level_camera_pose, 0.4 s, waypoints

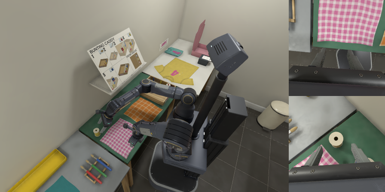R -304 983 614, -53 82 -22, -39 0 92, 75. L -44 939 475, -18 98 11, 53 0 85, 55. Base. Camera 1065, 2 72 69, 100 -2 0
R424746403447582478461500592075 L489735369482598511553500585055 B500500500

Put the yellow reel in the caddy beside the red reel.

R421747401447582478462500592075
